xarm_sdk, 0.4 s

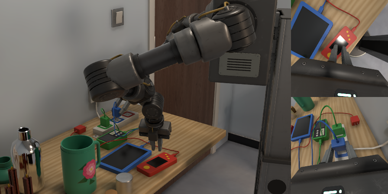R 568 -285 73, 33 74 -58, 91 -41 0, 37. L 318 37 85, -1 -32 -95, -100 3 0, 14. Base. Camera 60 1353 811, 21 -91 -36, -97 -22 0
right.set_servo_cartesian([568.2, -285.1, 73.2, -179.7, -54.4, 65.6])
right.set_gripper_position(287)
left.set_servo_cartesian([318.4, 36.8, 84.9, -179.8, -18.9, -91.7])
left.set_gripper_position(110)
base.move(0.0, 0.0, 0.0)

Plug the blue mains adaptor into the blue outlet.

right.set_servo_cartesian([568.6, -284.8, 66.6, -179.8, -54.4, 65.6])
right.set_gripper_position(210)
left.set_servo_cartesian([318.4, 36.9, 85.0, -179.8, -18.9, -91.7])
